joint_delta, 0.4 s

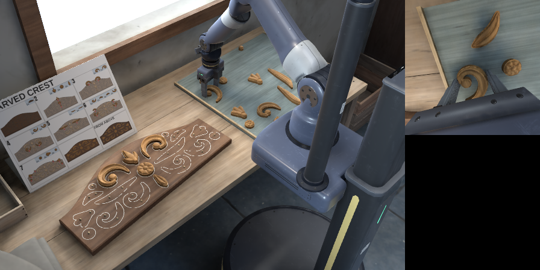R joints 4 65 77 0 38 -13, 559 -36 24, 0 0 -100, 16 -99 0, 63. Torso joints 572. Base. Camera -441 917 1136, 53 -48 -70, -67 -74 0

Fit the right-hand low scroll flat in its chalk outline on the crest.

R497453517500530508490 B500500500
